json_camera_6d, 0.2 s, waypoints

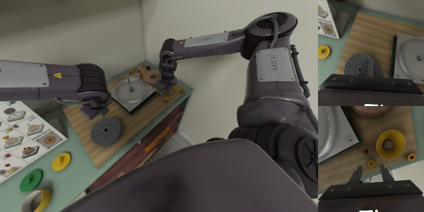R 43 -75 674, -1 56 83, 88 -39 28, 52. L -282 23 503, -41 26 87, 57 -67 47, 15. Base. Head -25 54. Camera 1440, 0 -58 -82
{"right": {"position": [0.043, -0.075, 0.674], "rotation": [-0.474, -0.731, 0.490, 0.880, -0.386, 0.276], "gripper": 0.052}, "left": {"position": [-0.282, 0.023, 0.503], "rotation": [-0.709, -0.694, -0.126, 0.572, -0.670, 0.474], "gripper": 0.015}, "base": [0.000, 0.000, 0.000], "head": [-0.441, 0.951]}

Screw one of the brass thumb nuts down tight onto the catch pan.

{"right": {"position": [0.044, -0.072, 0.677], "rotation": [-0.459, -0.725, 0.514, 0.889, -0.374, 0.266], "gripper": 0.052}, "left": {"position": [-0.282, 0.023, 0.503], "rotation": [-0.709, -0.694, -0.126, 0.572, -0.670, 0.473], "gripper": 0.015}, "base": [0.000, 0.000, 0.000], "head": [-0.441, 0.951]}
